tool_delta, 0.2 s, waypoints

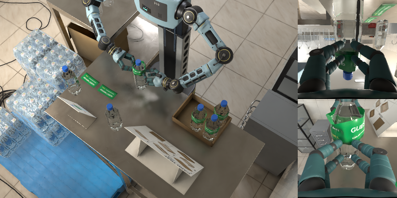R -184 1674 1115, 75 34 -56, -60 0 -80, 18, tips 19 -18 132, 19 16 131, -19 16 131, -19 -16 131. L -94 1669 1050, -76 33 57, -60 0 -80, 12, tips 19 14 131, 19 -14 131, -19 -14 131, -19 17 132. Base. Camera 1840, -4 88 47, 100 5 0

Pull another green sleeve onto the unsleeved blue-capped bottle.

R500499505500500500497t501502499i500498501m500501500r500499500 L506500506501501500500t500500500i500500500m500500500r500502501 B500500500
